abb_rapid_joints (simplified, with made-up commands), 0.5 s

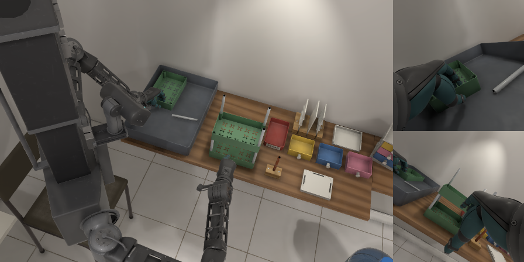R joints 89 50 -98 111 57 -19 32, 576 -38 150, 32 37 -87, 54 68 49, 71, tips 16 -12 123, 15 105 124, 7 44 74, -10 41 66. L joints -13 114 -27 125 3 -48 142, 477 500 39, 41 2 -91, -71 -62 -34, 23, tips 15 -28 124, 21 -66 125, 4 -65 125, -12 -64 121. Torso joints 209. Base. Camera 61 -747 1500, 28 55 -79, 92 -38 6
T_ROB_R: MoveAbsJ [89.3,50.4,-97.6,110.7,56.6,-18.7,31.7], v10, fine, tool0;
T_ROB_R: g_MoveTo 71.1;
T_ROB_R: Set_thumb [15.6,-11.7,123.0];
T_ROB_R: Set_index [15.1,104.8,124.0];
T_ROB_R: Set_middle [6.7,44.0,73.8];
T_ROB_R: Set_ring [-9.8,40.6,66.0];
T_ROB_L: MoveAbsJ [-13.4,114.2,-26.6,125.5,2.5,-48.1,142.2], v10, fine, tool0;
T_ROB_L: g_MoveTo 22.9;
T_ROB_L: Set_thumb [15.4,-27.8,124.3];
T_ROB_L: Set_index [21.3,-66.1,125.1];
T_ROB_L: Set_middle [4.0,-65.4,125.0];
T_ROB_L: Set_ring [-12.4,-64.5,121.5];
Set_torso [208.9];
Set_base [0.0,0.0,0.0];

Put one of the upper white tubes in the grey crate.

T_ROB_R: MoveAbsJ [89.2,50.4,-97.6,110.7,56.5,-18.7,31.7], v10, fine, tool0;
T_ROB_R: g_MoveTo 71.2;
T_ROB_R: Set_thumb [15.2,-11.3,123.1];
T_ROB_R: Set_index [15.3,105.6,123.5];
T_ROB_R: Set_middle [6.7,43.8,73.1];
T_ROB_R: Set_ring [-9.8,40.8,65.4];
T_ROB_L: MoveAbsJ [-11.8,116.9,-27.4,126.4,3.9,-47.2,143.1], v30, fine, tool0;
T_ROB_L: g_MoveTo 23.1;
T_ROB_L: Set_thumb [15.5,-28.0,124.3];
T_ROB_L: Set_index [21.3,-65.9,125.0];
T_ROB_L: Set_middle [4.0,-65.6,125.0];
T_ROB_L: Set_ring [-12.2,-65.0,121.5];
Set_torso [209.8];
Set_base [0.0,-0.1,0.0];
